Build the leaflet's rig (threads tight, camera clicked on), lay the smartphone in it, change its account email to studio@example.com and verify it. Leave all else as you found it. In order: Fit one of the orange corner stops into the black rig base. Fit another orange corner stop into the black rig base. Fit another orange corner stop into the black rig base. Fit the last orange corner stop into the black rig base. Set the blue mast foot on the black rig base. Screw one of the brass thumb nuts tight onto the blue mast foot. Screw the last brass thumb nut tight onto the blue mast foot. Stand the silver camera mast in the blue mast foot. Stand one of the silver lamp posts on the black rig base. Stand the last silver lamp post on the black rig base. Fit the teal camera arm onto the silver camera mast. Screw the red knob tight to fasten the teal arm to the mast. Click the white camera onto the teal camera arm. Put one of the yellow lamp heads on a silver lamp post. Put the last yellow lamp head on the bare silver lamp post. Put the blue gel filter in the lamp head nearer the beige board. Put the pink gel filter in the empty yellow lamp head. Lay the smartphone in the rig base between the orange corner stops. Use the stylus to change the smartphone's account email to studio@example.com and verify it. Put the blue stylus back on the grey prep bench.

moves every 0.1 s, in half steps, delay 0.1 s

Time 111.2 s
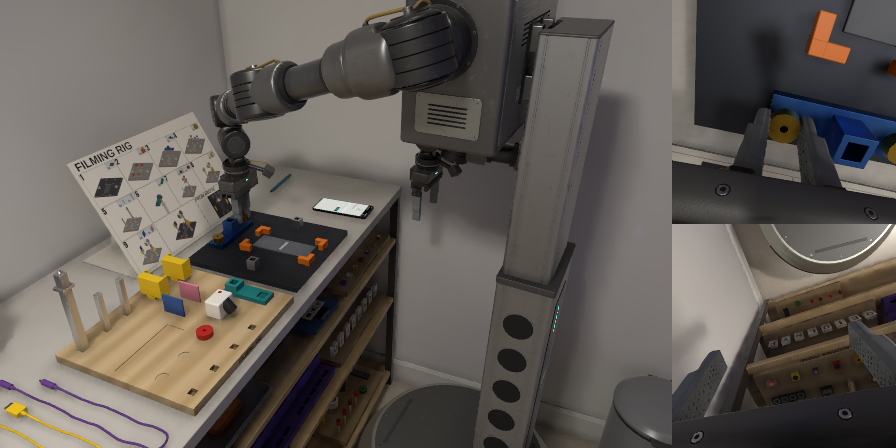C528 R556672584500600500448500414110e630628561 L433667567500600500450500414025e458571518

L500500497500616500500
L500500497500616500500e493474504
L500500497500614500500
L499500496500616500500
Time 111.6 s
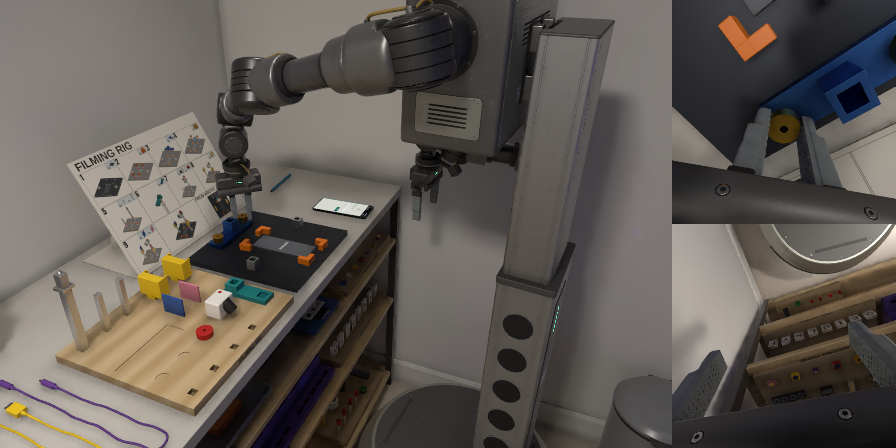C528 R556672584500600500448500415110e630628561 L433667567500600500402500480025e457568519

L499500496500618500500
L499500496500616500500e499494501
L499500496500614500500e501504499
L497500497500616500500
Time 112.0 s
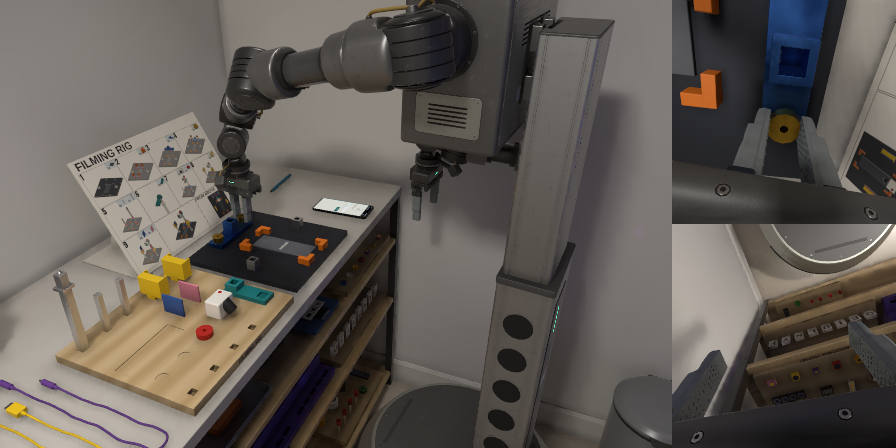C528 R556672584500600500448500415110e630628561 L433667567501600500420500561025e456564520

L497500497501616501500e497500500
L497500497501614501500e496506496
L497500497500614500500
L497500497500614500500e500500500
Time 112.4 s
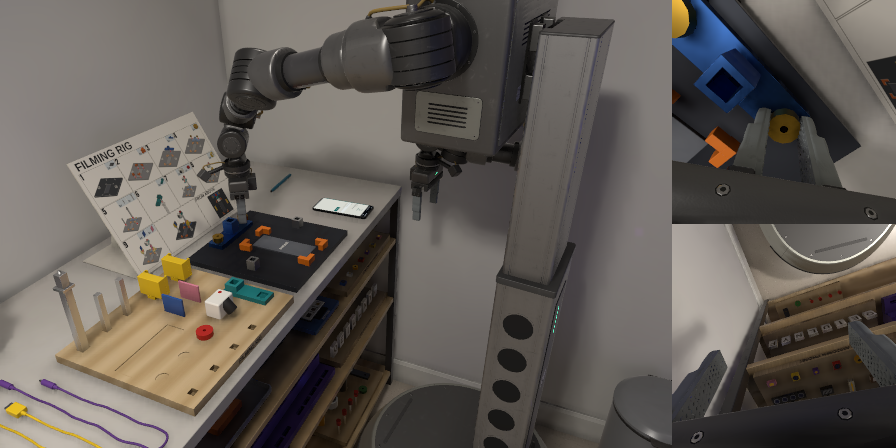C528 R556672584500600500448500414110e630628560 L433667567501600500493500600025e456564520

L496500499501616501500e499506496
L497500500501616501500
L497500500500616500500e503500500
L497500500500614500500e501504499
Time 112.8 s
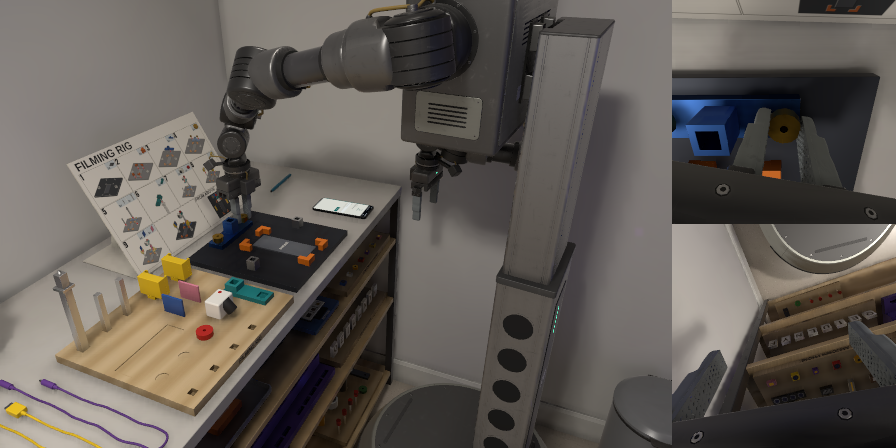C528 R556672584500600500448500414110e630628561 L433667567500600500570500571025e457564520

L497500500500614500500e500502497
L499500499500616500500e499500499
L500500500500616500500e500500497
L500500500500616500500e500500500
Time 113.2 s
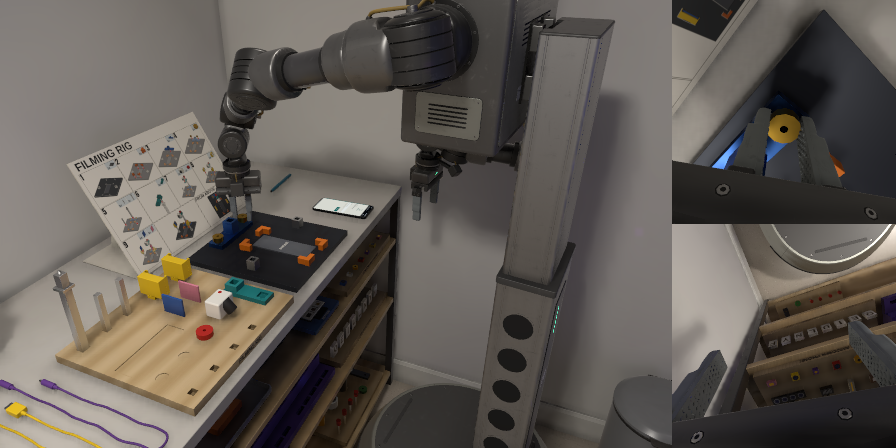C528 R556672584500600500448500414110e630628561 L433667567500600500600500495025e457564520

L500500500500616500500e500498500
L500500500500614500500
L500502500500600500512
L499502499500520500500
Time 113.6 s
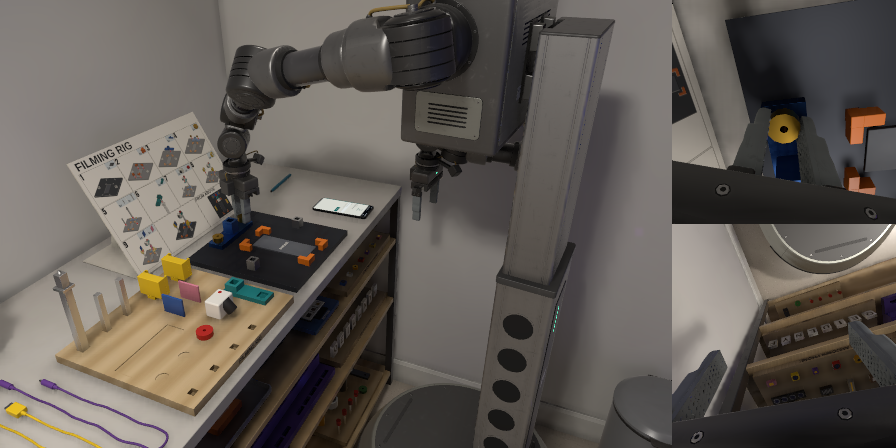C528 R556672584500600500448500414110e630628561 L433667567500600500563500422025e456563520

L499502499500434500500
L499502499500390500500
L500500500500382500500
L501498499500382500500
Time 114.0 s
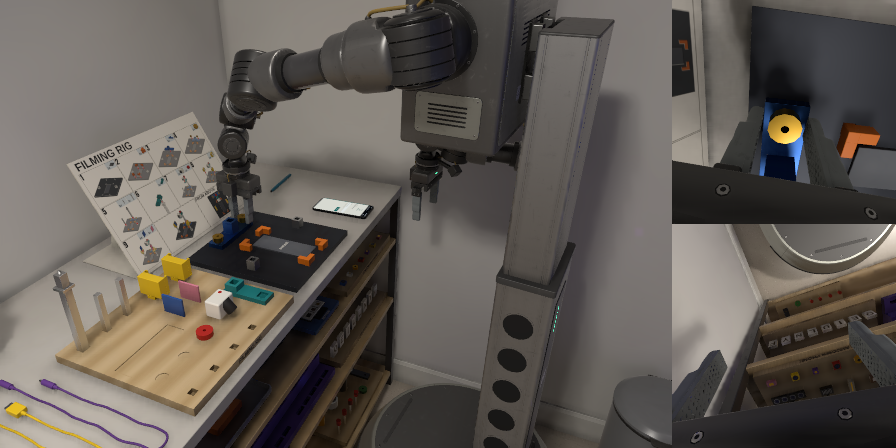C528 R556672584500600500448500414110e630628561 L433668567500600500591500458037e457565520

L501498499500384500500
L500500500500384500500
L499500501500384500500
L500500500500384500500
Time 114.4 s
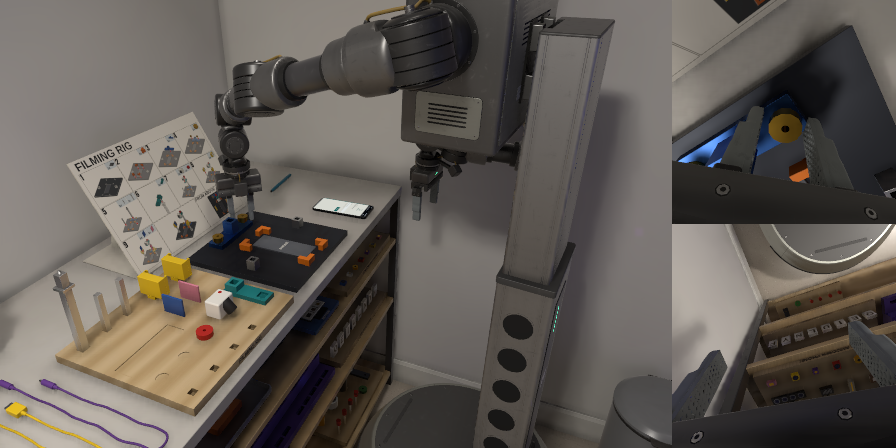C528 R556672584500600500448500414110e630628561 L433668567500600500591500542037e458569519

L500500500500384500500
L501500499500384500500
L500500500500384500500
L500500500500384500500
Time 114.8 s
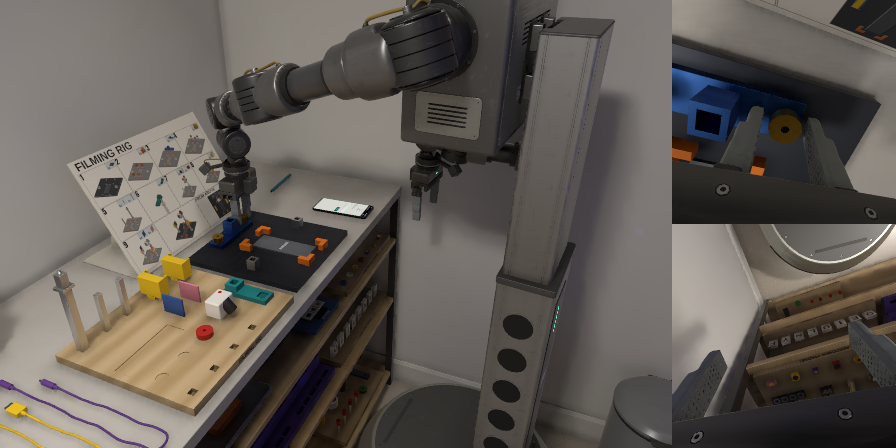C528 R556672584500600500448500414110e630628561 L433667567500600500527500596037e459573518

L501500501500382500500
L500500500500384500500
L500500500500384500500
L500500500500384500500
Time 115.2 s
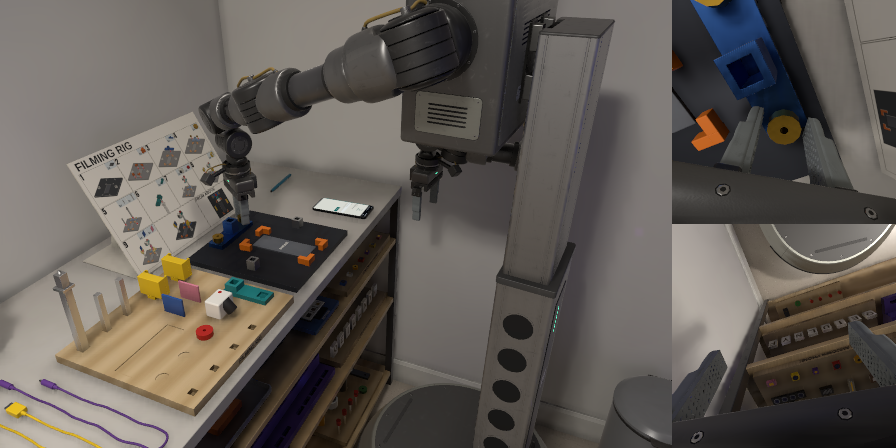C528 R556672584500600500448500414110e630628560 L433668567500600500444500583037e460575518

L501500499500384500500
L500500500500382500500
L500500500500384500500
L500500500500384500500
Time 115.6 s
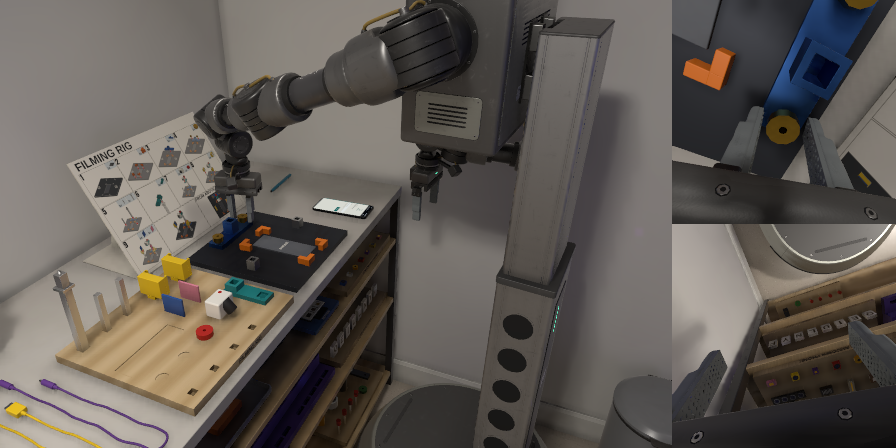C528 R556672584500600500448500414110e630628560 L433668567500600500401500512037e460578517

L500500500500382500500
L500500500500384500500
L501500499500382500500
L499500499500384500500
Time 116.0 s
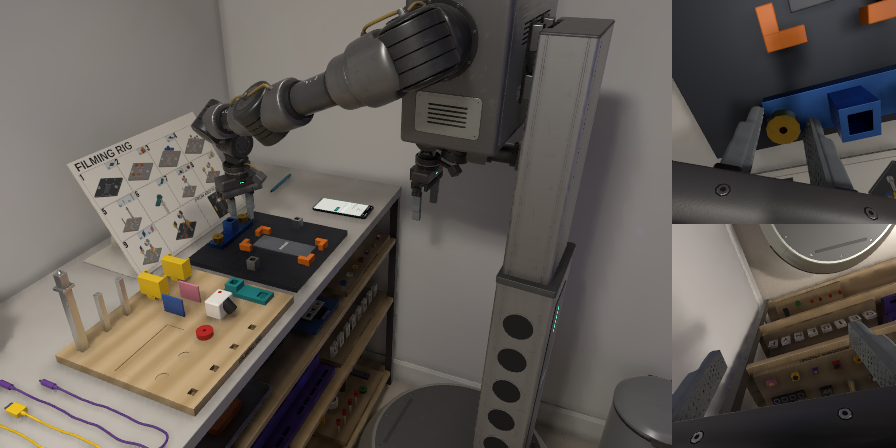C528 R556672584500600500448500414110e630628560 L433668567500600500426500432037e460580515

L500500500500398500463
L500500500500478500500
L500500500500566500500
L500500500500610500500
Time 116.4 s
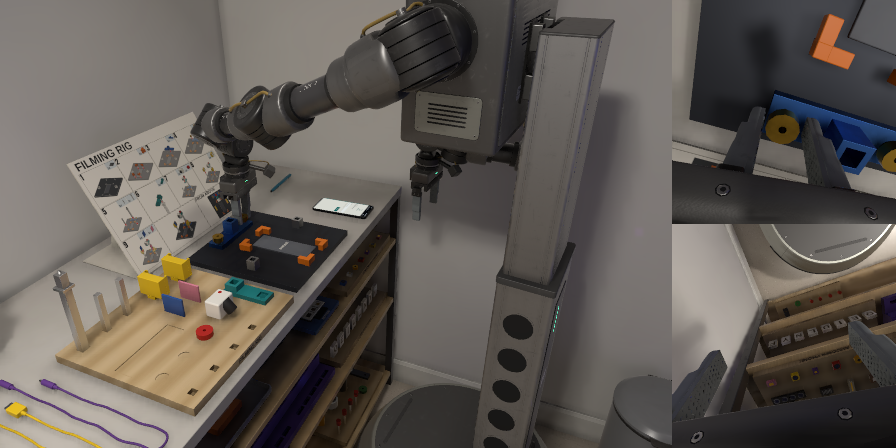C528 R556672584500600500448500414110e630628560 L433668567500600500458500409028e461582514

L499500499500616500500
L499500499500618500500
L499500499500618500500
L499500499500618500500
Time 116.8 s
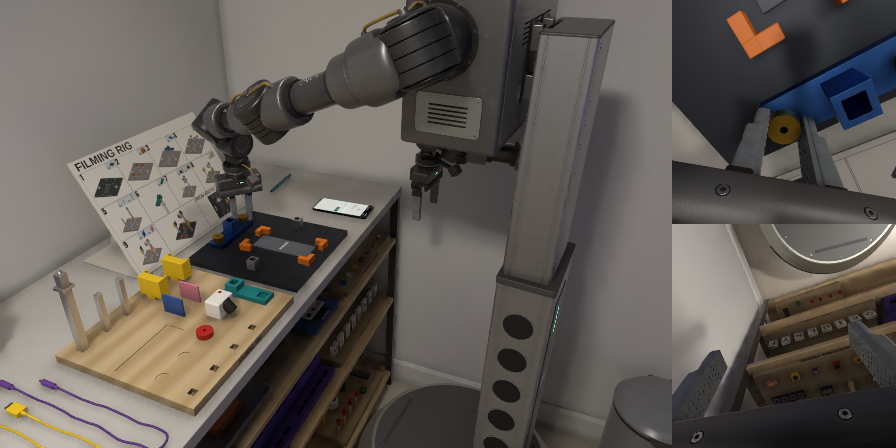C528 R556672584500600500448500414110e630628560 L433668567500600500404500472027e460580516

L499500499500616500500
L499500499500618500500
L499500499500618500500
L499500499500616500500
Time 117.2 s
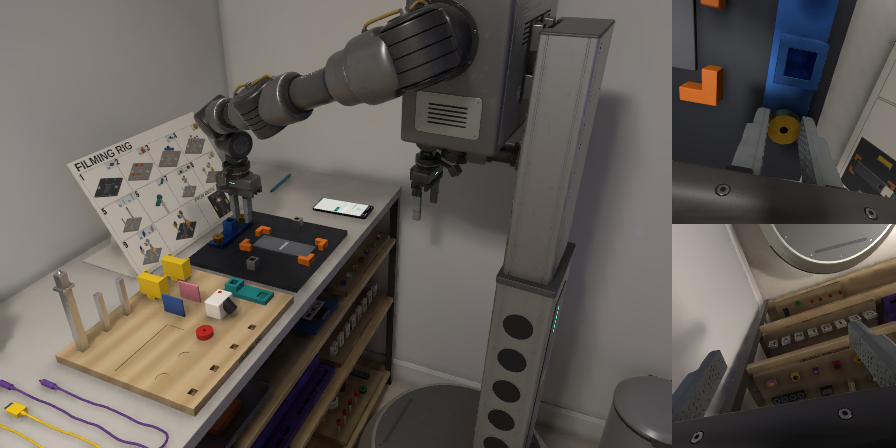C528 R556672584500600500448500414110e630628561 L433668567500600500417500555027e460578517

L499500499500616500500
L499500499499618501500
L499500499500618500500
L499500499500618500500
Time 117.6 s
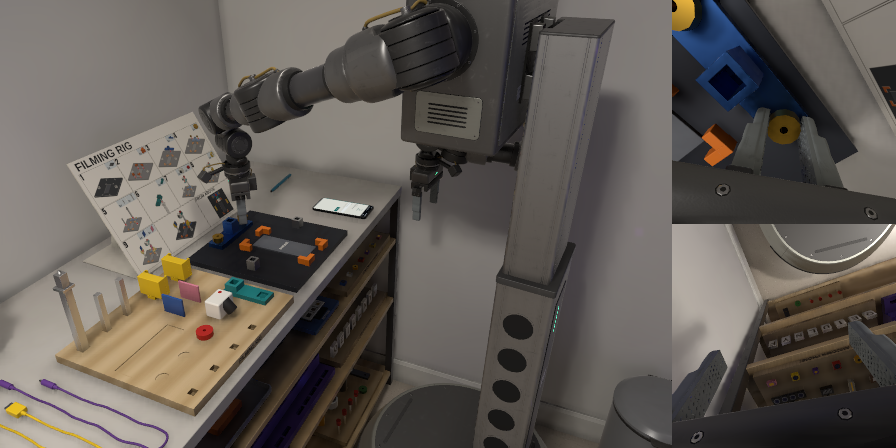C528 R556672584500600500448500414110e630628561 L433668567500600500487500599027e460575519

L499500499501616501500
L499500499501618501500
L499500499500618500500
L499500499500618500500
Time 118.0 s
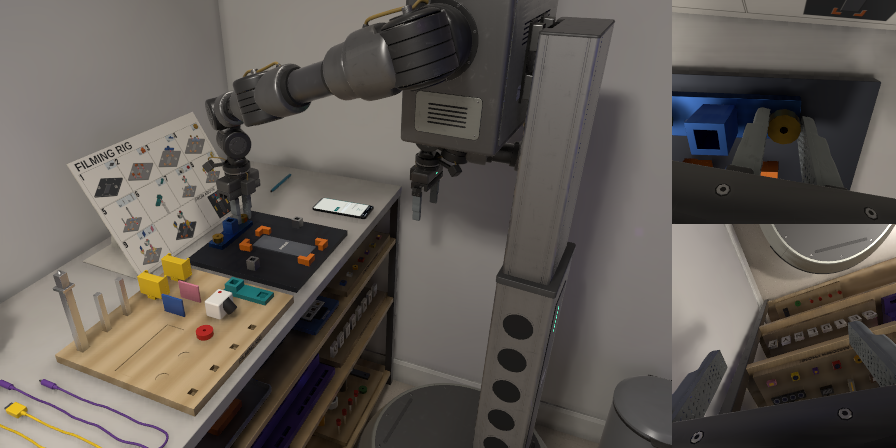C528 R556672584500600500448500414110e630628561 L433668567500600500567500574027e459573519

L499500499500616500500e489478497
L499500499500618500500
L499500499500618500500
L499500499500616500500
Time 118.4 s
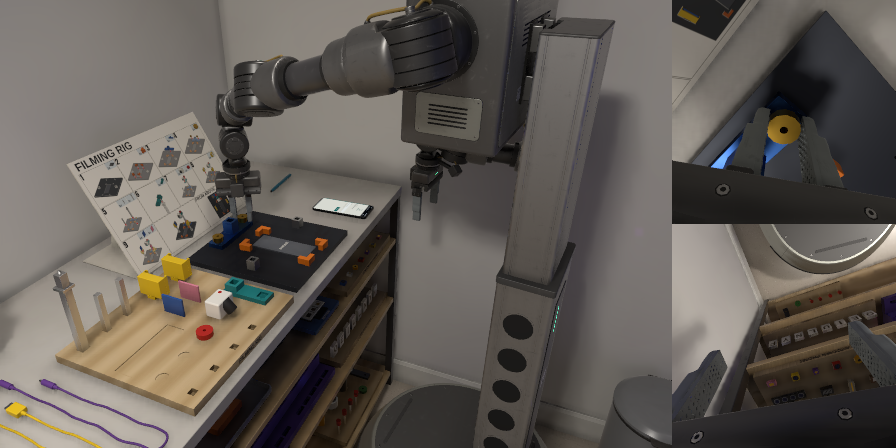C528 R556672584500600500448500414110e630628561 L433668567500600500600500497027e458569519

L499500499500618500500
L499500499500618500500
L499500499500610500500
L499500499500570500500
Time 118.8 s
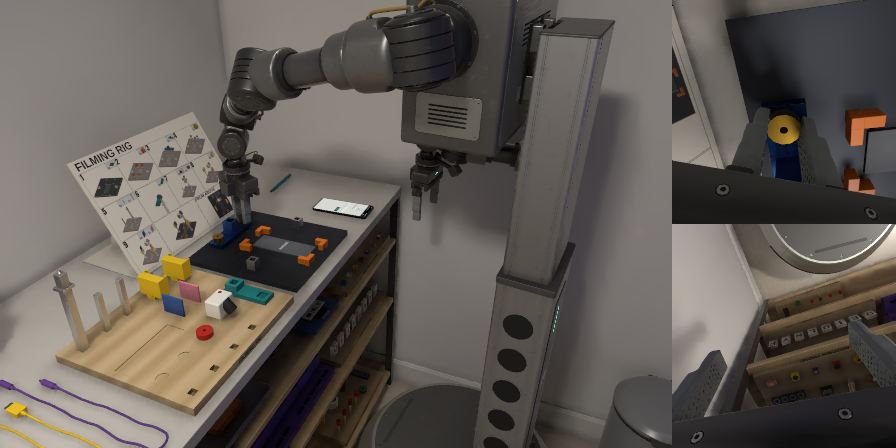C528 R556672584500600500448500414110e630628561 L433668567500600500563500422027e457565520

hold
hold
hold
L499500499500450500510
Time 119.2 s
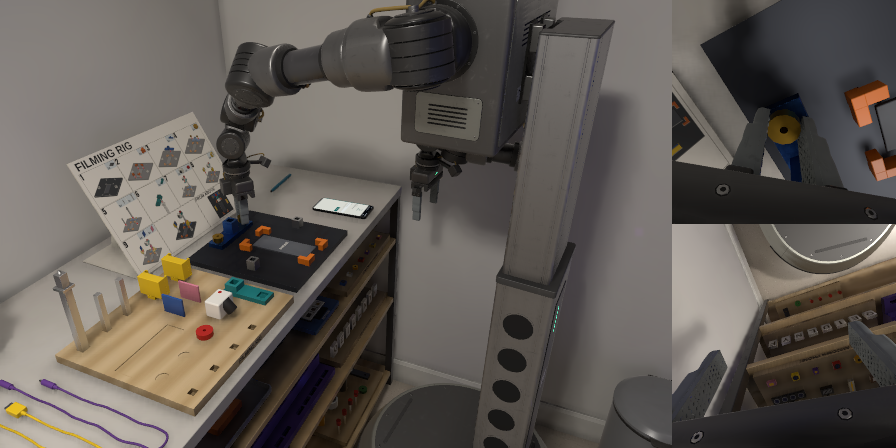C528 R556672584500600500448500414110e630628561 L433668567500600500545500411027e456563521

L499500499500402500500
L499500499499382501500
L500500500499380501500
L501500501500382500500
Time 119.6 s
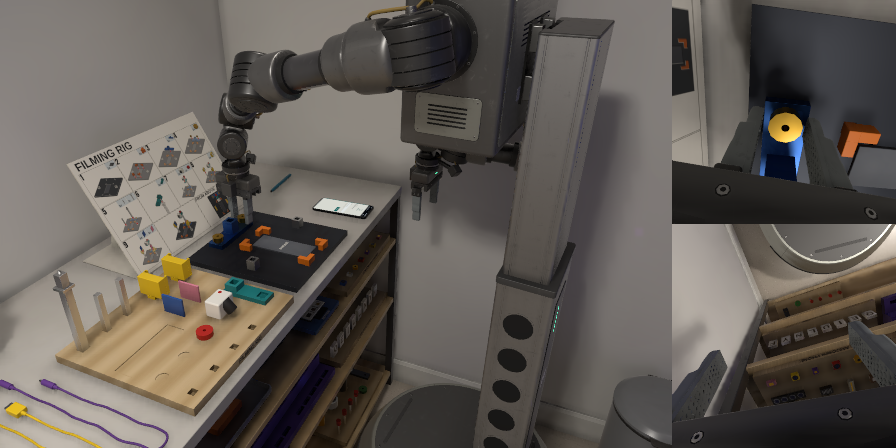C528 R556672584500600500448500414110e630628561 L433668566500600500591500458037e457566520

L500500500501384501500
L501500499500382500500
L500500500500384500500
L501500501500386500500
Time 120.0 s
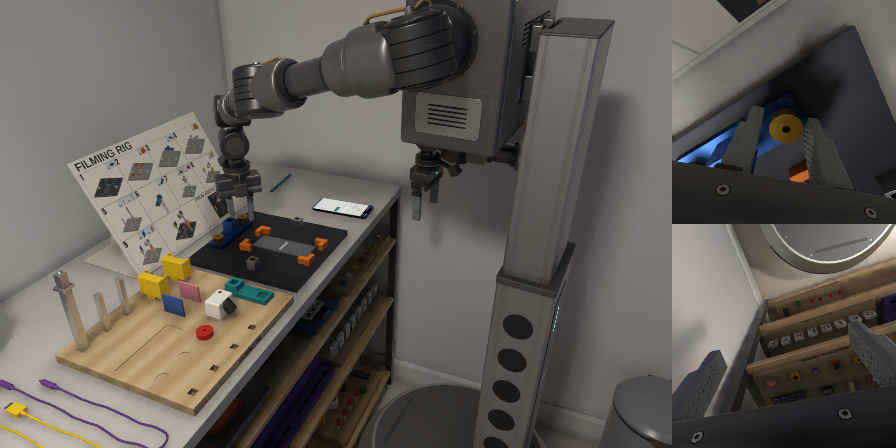C528 R556672584500600500448500414110e630628561 L433668566500600500591500542037e458570519

L501500501500384500500
L500500500500384500500
L500500500500384500500
L501500499500382500500
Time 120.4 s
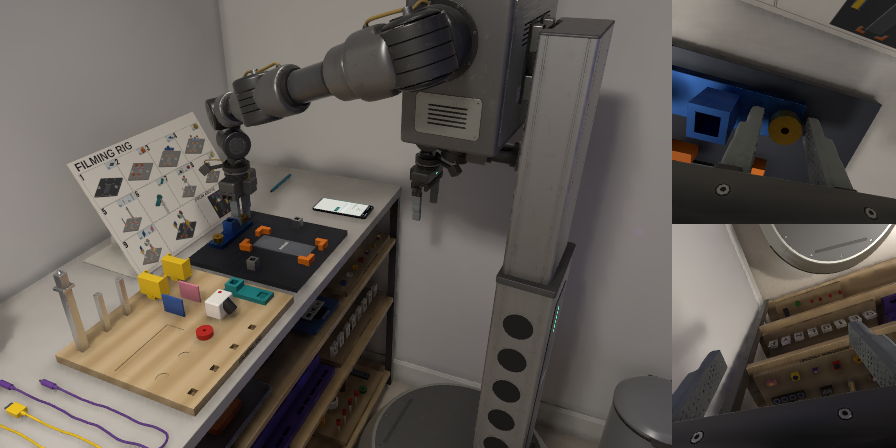C528 R556672584500600500448500414110e630628561 L433668567500600500527500596037e459574519

L500498500500382500500
L500500500500382500500
L500500500500384500500
L500500500500384500500
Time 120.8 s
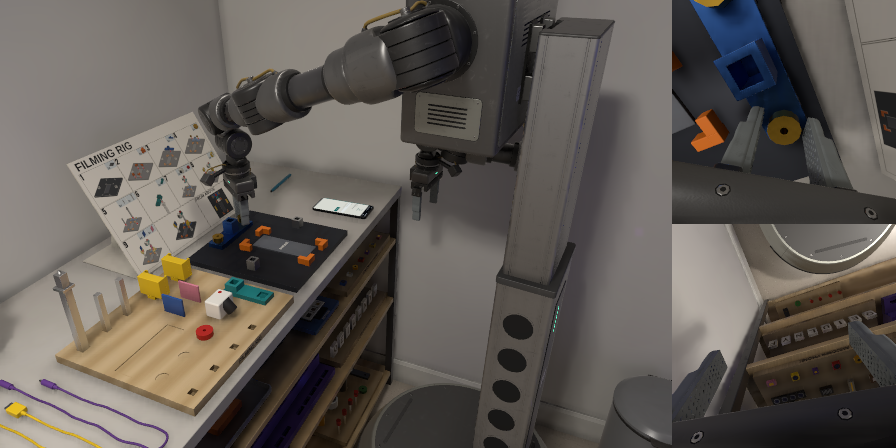C528 R556672584500600500448500414110e630628561 L433668567500600500444500583037e460576518

L500500500500382500500
L500500500500382500500
L500500500500382500500
L501500499500384500500
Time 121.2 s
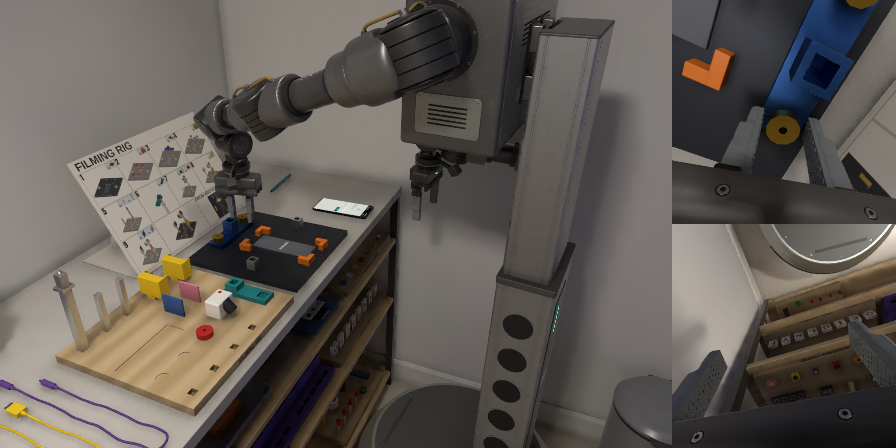C528 R556672584500600500448500414110e630628561 L433668567500600500401500511037e460578517

L500500500500384500500
L500500500500384500500
L500500500500384500500
L500500500500384500500
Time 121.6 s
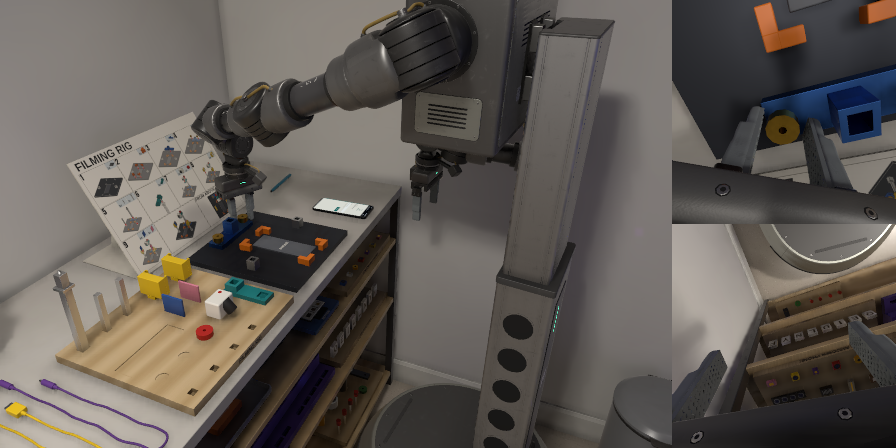C528 R556672584500600500448500414110e630628561 L433668567500600500426500432037e460581515

L500500500500398500463
L500500500500478500500
L500500500501566501500
L500500500500608500500
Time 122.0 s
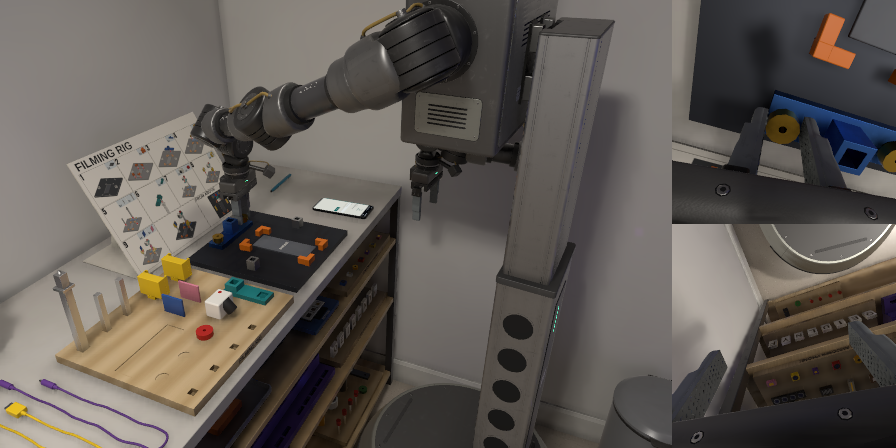C528 R556672584500600500448500414110e630628561 L433668567500600500458500409027e461583514

L500500497500618500500
L500500497500618500500
L500500497500618500500
L500500497500618500500
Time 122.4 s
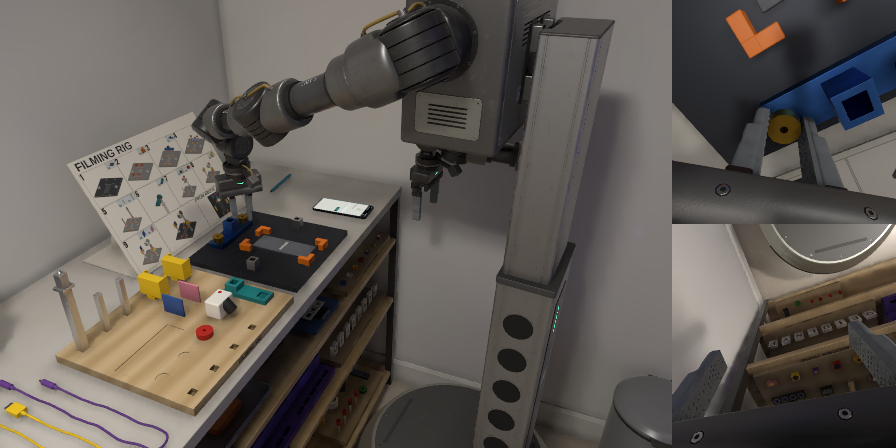C528 R556672584500600500448500415110e630628561 L433668567500600501404500472027e460581515

L500500497500616500500
L500500497499616501500
L500500497499618501500
L499500499499618501500
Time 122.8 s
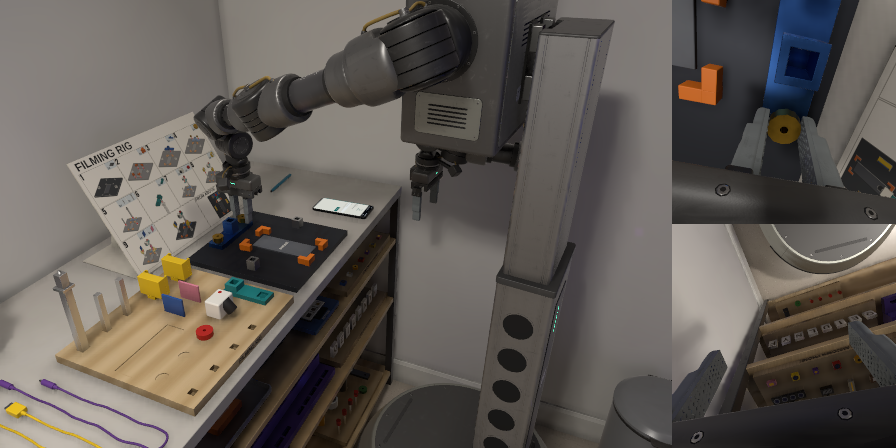C528 R556672584500600500448500414110e630628561 L433668567500600501416500555027e460578516

L499500499499616501500
L499500499499618501500
L499500499499618501500
L499500499500618500500
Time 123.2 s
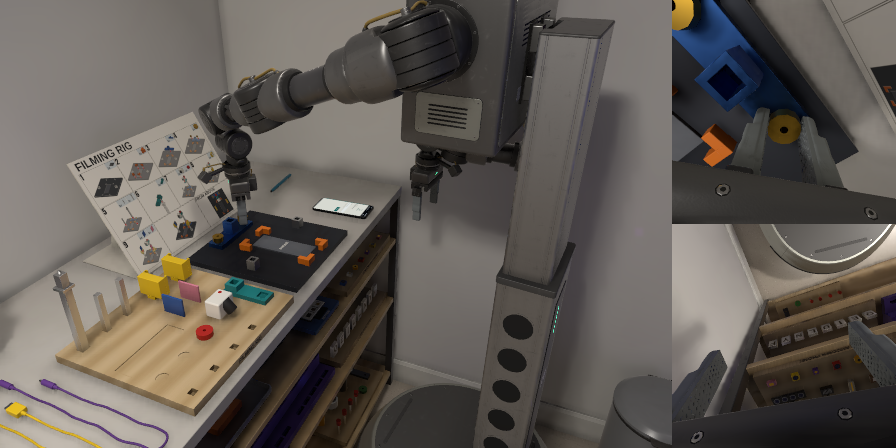C528 R556672584500600500448500414110e630628561 L433668567500600500487500599027e460576519

L499500499500618500500
L499500499500618500500
L499500499501618501500
L499500499501616501500e486480497
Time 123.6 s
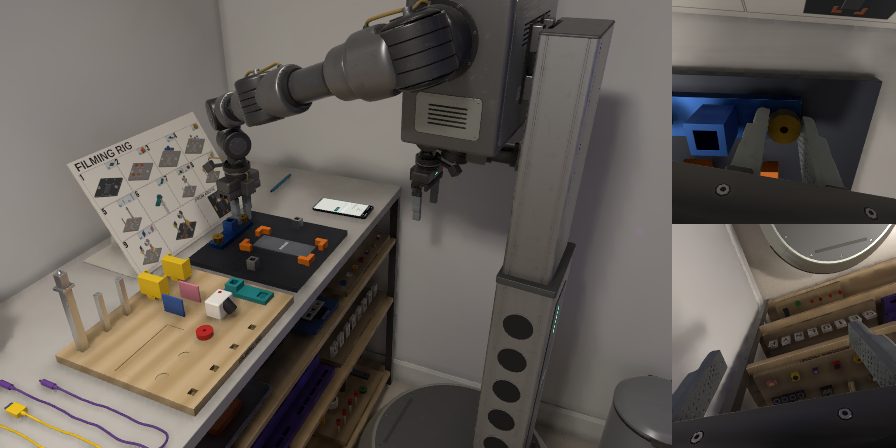C528 R556672584500600500448500414110e630628561 L433668567500600500568500574027e460574519

L499500499500616500500
L499500499500616500500
L499500499500616500500
L499500499500616500500
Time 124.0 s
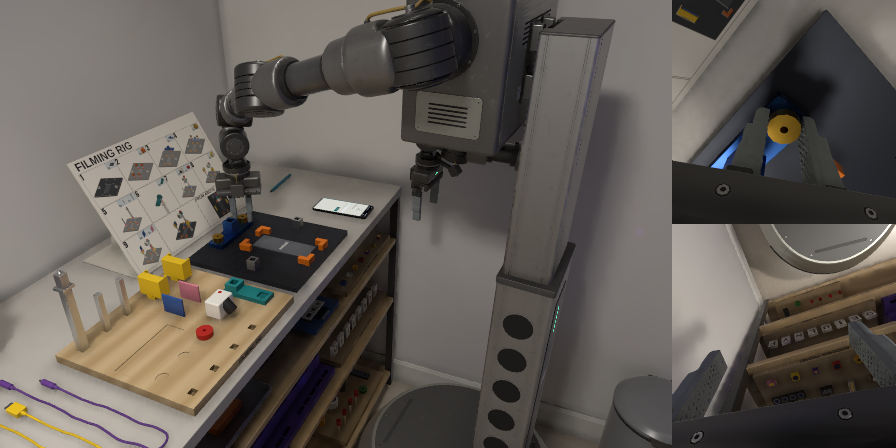C528 R556672584500600500448500414110e630628560 L433668567500600500600500496027e458570519

L499500499500616500500
L499500499500618500500
L499500499500602500510
L499500499499520501500
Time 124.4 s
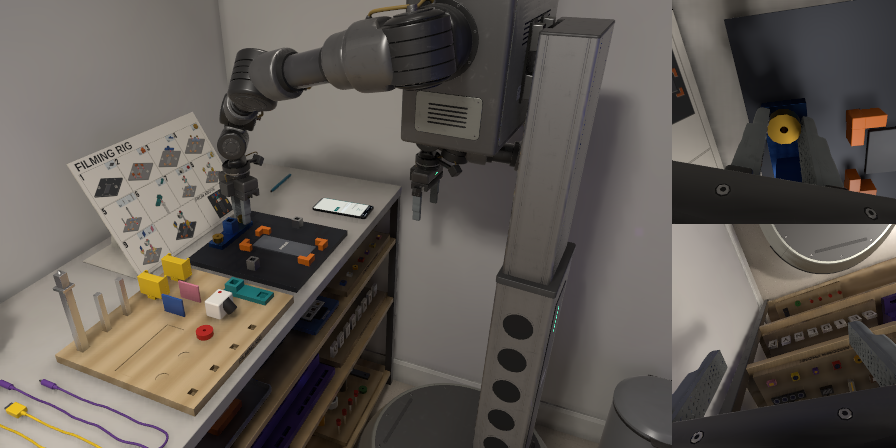C528 R556672584500600500448500414110e630628561 L433668567500600500563500422027e457565520

L499500499499434501500
L500500500501390501500
L500500500501382501500
L500500500500382500500
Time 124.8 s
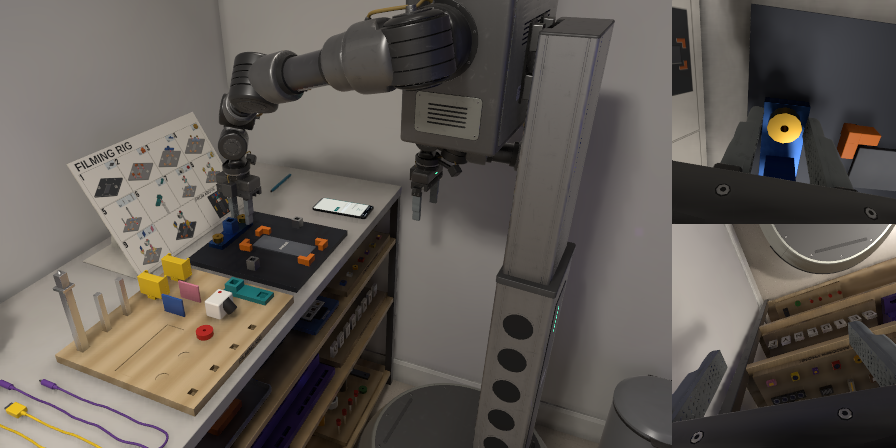C528 R556672584500600500448500414110e630628561 L433668566500600500591500458037e457566519

L501500501500382500500
L501498501500384500500
L500500500500384500500
L500500500500382500500
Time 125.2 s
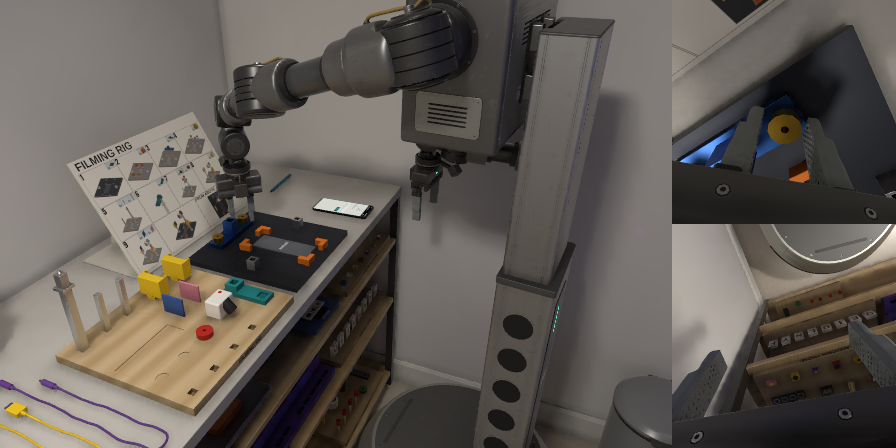C528 R556672584500600500448500414110e630628561 L433668567500600500591500542037e458570519

L501500499500384500500
L500500500500384500500
L500500500500382500500
L501500501500384500500
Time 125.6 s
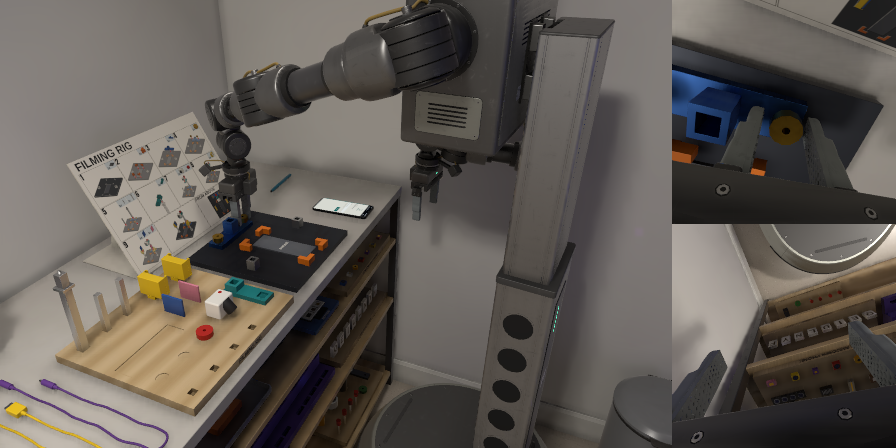C528 R556672584500600500448500414110e630628560 L433668567500600500527500596037e459574519

L500500500500384500500
L500500500500382500500
L499500499500382500500
L501500499500384500500
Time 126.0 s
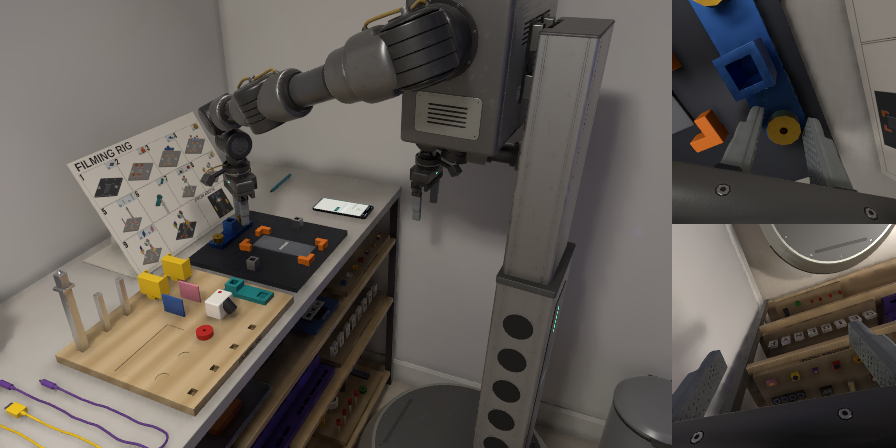C528 R556672584500600500448500414110e630628560 L433668567500600500444500583037e460576518

L500500500500384500500
L500500500500384500500
L500500500500384500500
L500500500500382500500
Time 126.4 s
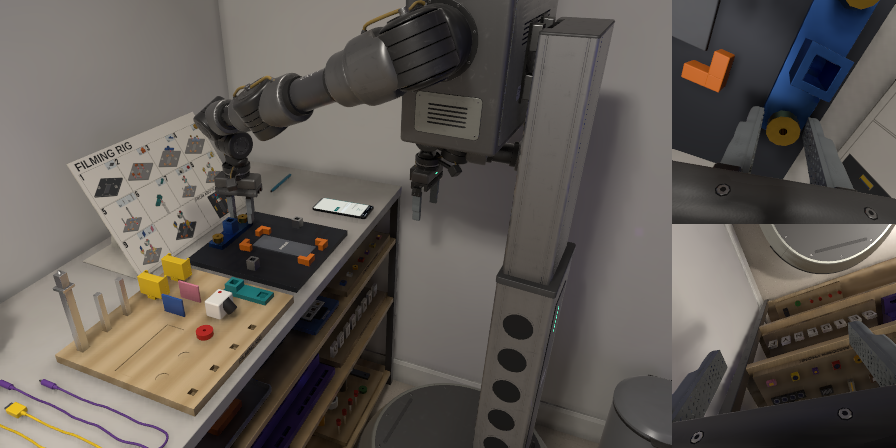C528 R556672584500600500448500414110e630628560 L433668566500600500401500511037e460578517

L500500500500384500500
L500500500500382500500
L500500500500384500500
L500500500500384500500
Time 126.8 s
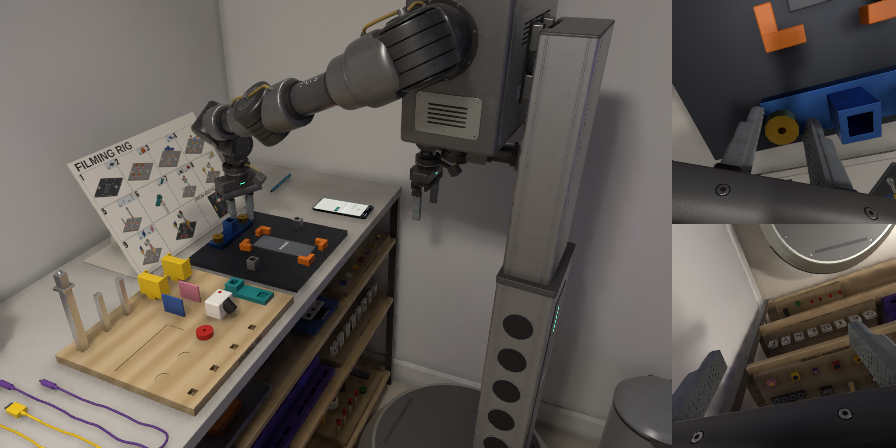C528 R556672584500600500448500414110e630628560 L433668567500600500427500432037e461581515

L500500500500390500500
L500500500500430500500
hold
hold
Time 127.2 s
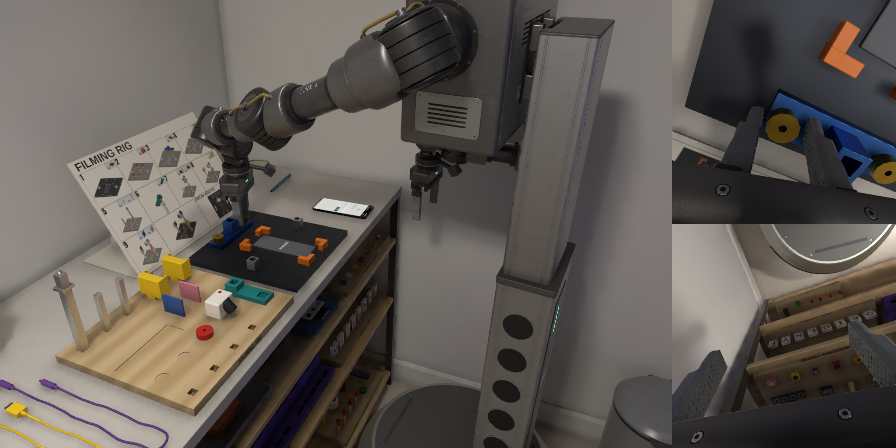C528 R556672584500600500448500414110e630628560 L433668567500600500481500402037e461583514

L501500501501500501500
hold
hold
L500498497499548499463
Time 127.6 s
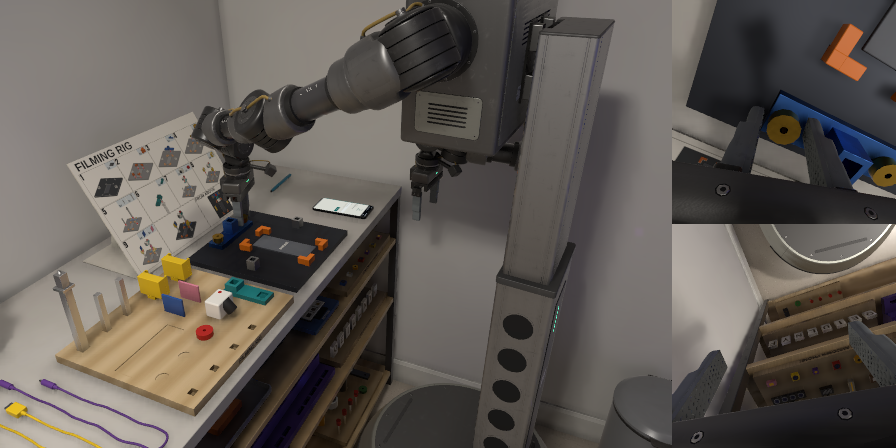C528 R556672584500600500448500414110e630628560 L433668567499600500481500402037e461584513

L499498499499596499500
L500498500500618500500
L500500500500618500500
L500500497500616500500
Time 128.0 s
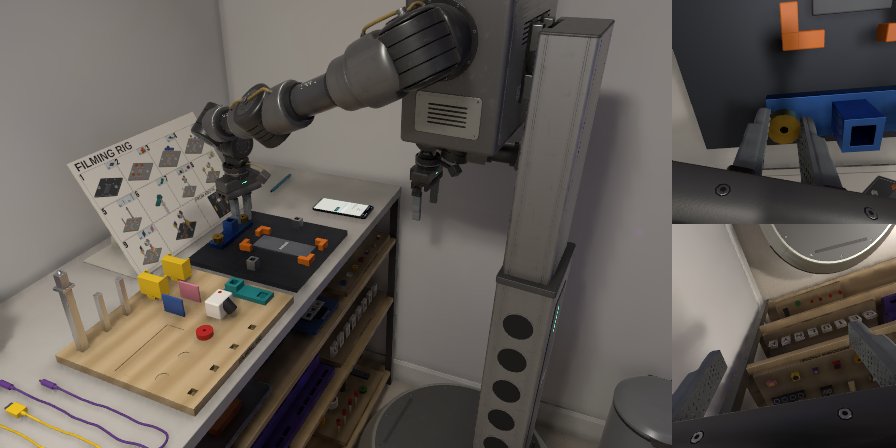C528 R556672585500600500448500415110e630628560 L433668567500600500424500434025e461581515

L500500497500616500500
L500500497500616500500
L500500497500618500500
L500500497500618500500
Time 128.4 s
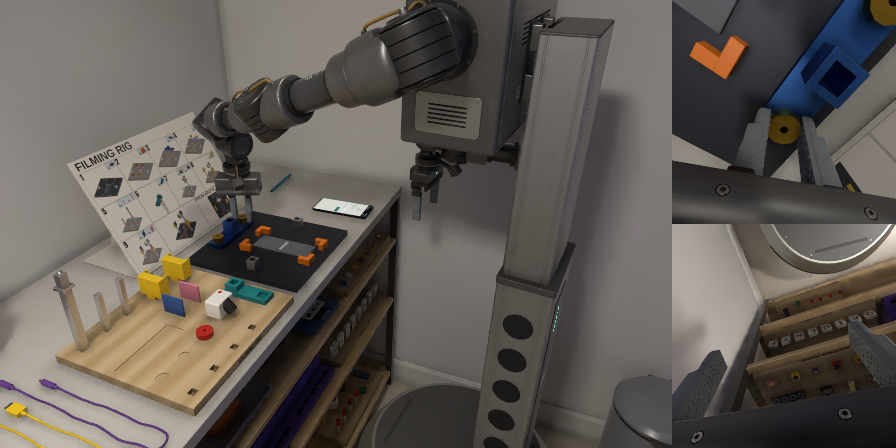C528 R556672584500600500448500415110e630628561 L433668567500600500401500514025e460579516

L500500497500618500500
L499500499500618500500
L499500499500616500500
L497500497500618500500
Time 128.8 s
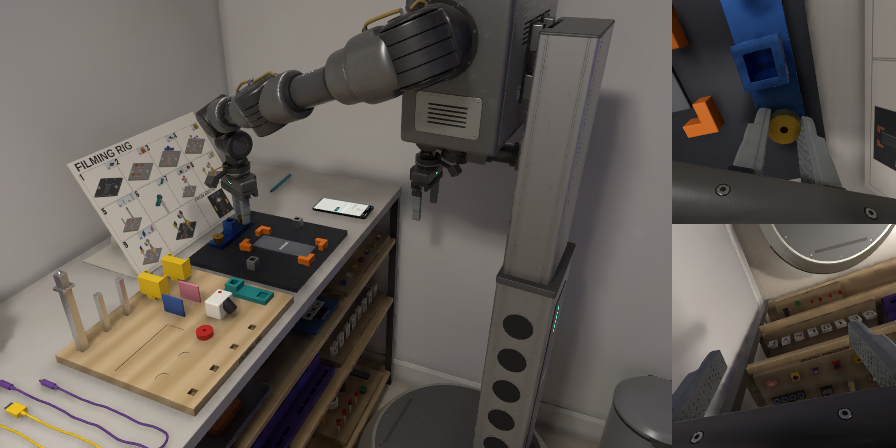C528 R556672584500600500448500414110e630628561 L433668567501600500446500584025e461577518

L497500497501618501500
L497500497501616501500
L499500499501616501500
L499500499501618501500
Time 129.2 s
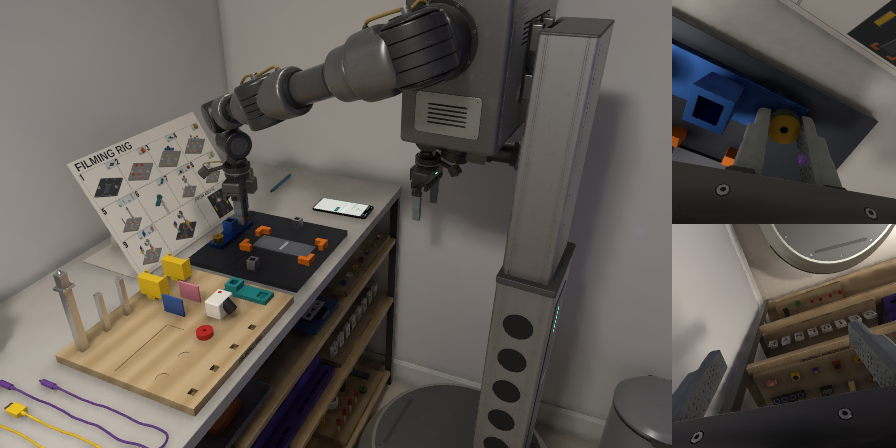C528 R556672584500600500448500414110e630628561 L433668567501600500530500595025e460575519

L499500499501618501500e486482497
L499500499500618500500
L499500499500616500500
L499500499500616500500
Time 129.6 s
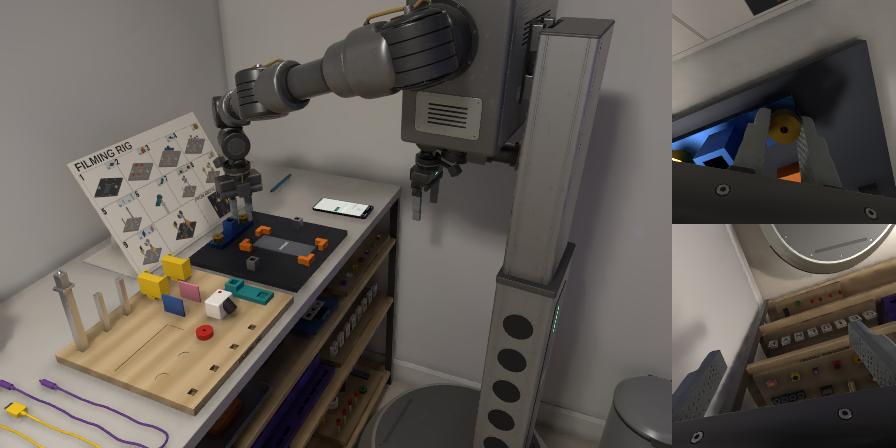C528 R556672584500600500448500414110e630628561 L433668567500600500592500539025e459572519

L499500499500616500500
L499500499500618500500
L499500499500616500500
L499500499500616500500
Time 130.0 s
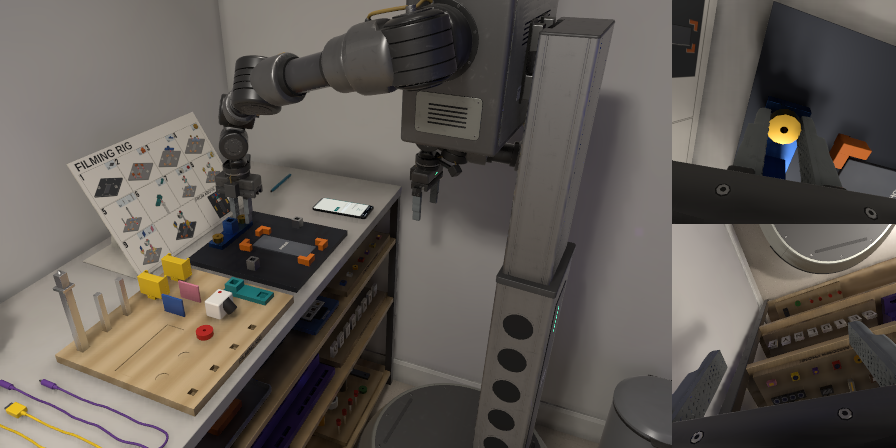C528 R556672584500600500448500414110e630628561 L433668567500600500589500455025e458568520

L499500499500600500512
L499500499500522500500
L499500499500436500500
L500500500501390501500
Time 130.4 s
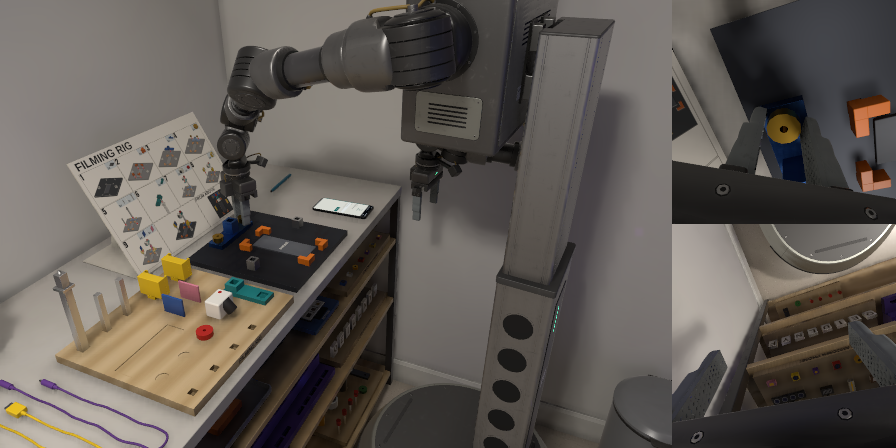C528 R556672584500600500448500414110e630628561 L433668566500600500565500424037e457564520

L500500500500382500500
L500500500500382500500
L501500501500384500500
L500500500500384500500
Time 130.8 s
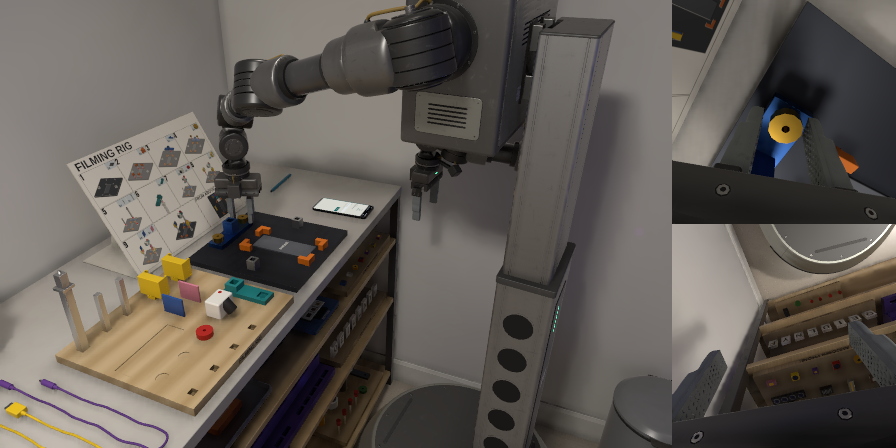C528 R556672584500600500448500414110e630628561 L433668566500600500600500501037e458569519

L501500499500384500500
L500500500500384500500
L500500500500384500500
L501500501500384500500
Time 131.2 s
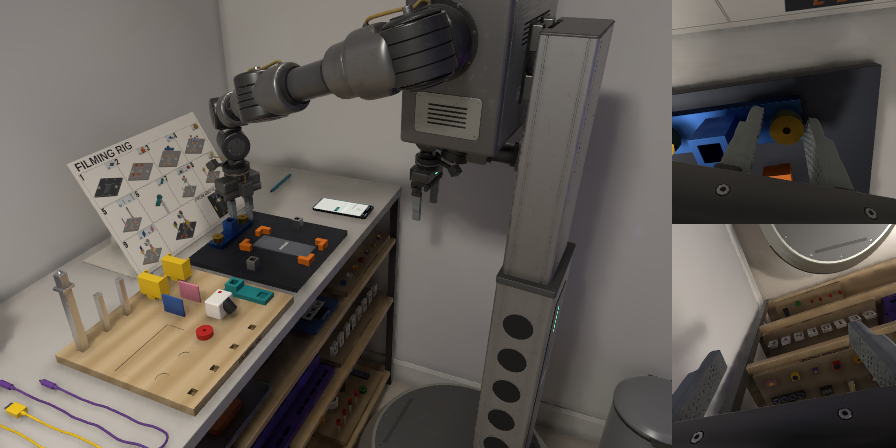C528 R556672584500600500448500414110e630628561 L433668566500600500564500577037e459572519

L501500499500386500500
L500500500500384500500
L499500499500382500500
L501500501500384500500
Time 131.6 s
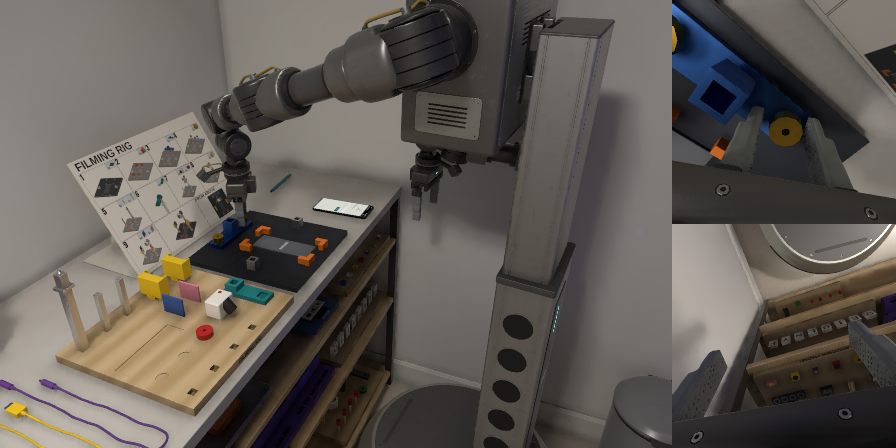C528 R556672584500600500448500414110e630628560 L433669566500600500484500599037e460575518

L500498500500384500500
L503500500500384500500
L500500500500384500500
L500500500500382500500
